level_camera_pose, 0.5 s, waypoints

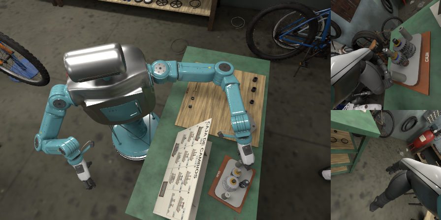R -435 1009 209, -3 100 9, 26 10 -96, 96, tips 15 -12 123, 21 106 124, 4 106 125. L 308 925 240, 15 99 -1, -28 5 96, 2, tips 18 -34 106, 19 -56 108, 6 -45 64. Base. Camera 1026, -5 87 49, 100 6 0
R391752302497600509526510404096t500500500i500500500m500500500 L577731310515599499472505596002t500500500i500500500m500500500 B500500500

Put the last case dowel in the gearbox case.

R391752302497600509526509404096 L577731310515599499472505596009t499504500i499492500m500501507
